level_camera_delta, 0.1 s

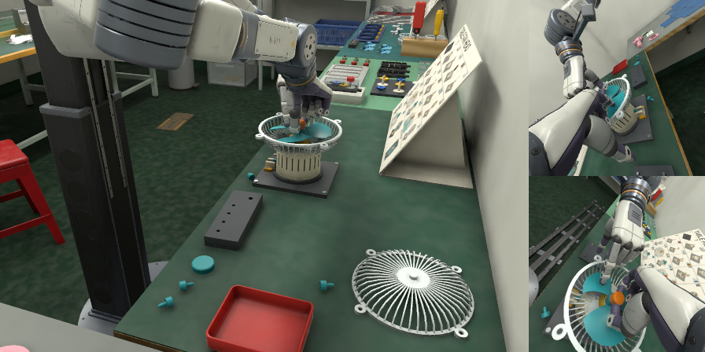R 78 350 840, 1 100 -2, 44 1 90, 9, tips 17 30 106, 18 62 107, 7 44 64, -10 41 57, -22 41 52. L 51 360 929, -1 96 -29, 2 29 96, 63, tips 15 6 125, 15 -101 125, 6 -43 74, -10 -41 66, -21 -39 60. Base. Camera 459, 0 48 88, 100 0 0

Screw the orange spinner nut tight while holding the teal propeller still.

R500503500501540500491t500503498i500495498m500500500r500500499l500501499 L502508501504500500485t500500500i500508502m500499501r500500500l500500500 B500500500
